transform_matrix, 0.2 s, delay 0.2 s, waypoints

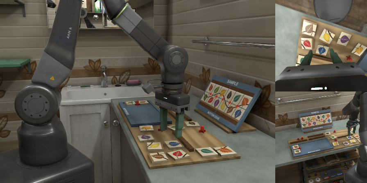R 375 -246 921, 0 1 -100, 9 100 1, 59. Base. Camera -188 -773 1215, 62 76 -22, 77 -63 -1
matrix: -0.996 0.092 0.004 0.375 0.092 0.996 0.010 -0.246 -0.003 0.010 -1.000 0.921; gripper: 0.059
base: 0.000 0.000 0.000

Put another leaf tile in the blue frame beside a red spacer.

matrix: -0.980 0.199 -0.002 0.355 0.199 0.980 0.004 -0.287 0.002 0.004 -1.000 0.910
